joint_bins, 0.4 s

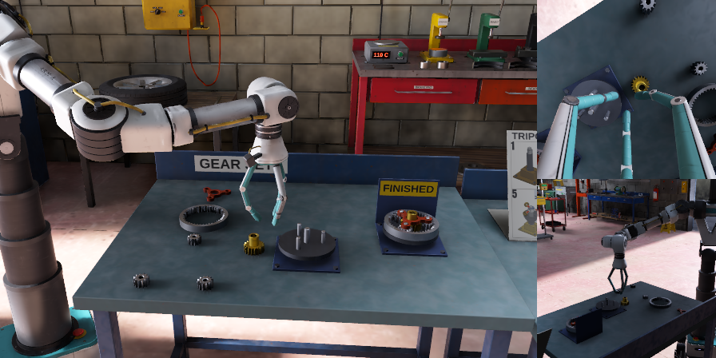R joints 35 61 -25 72 -117 94 86, 518 -533 98, 0 -1 -100, 1 100 -1, 37, tips 0 -25 200, 21 12 199, -22 12 199. Torso joints 455. Base. Camera -16 -1494 660, 45 81 -39, 87 -49 -1

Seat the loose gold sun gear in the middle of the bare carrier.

111 133 129 144 133 119 140 54 128 128 128 128 128 128 128 128 128 128 128 128 128
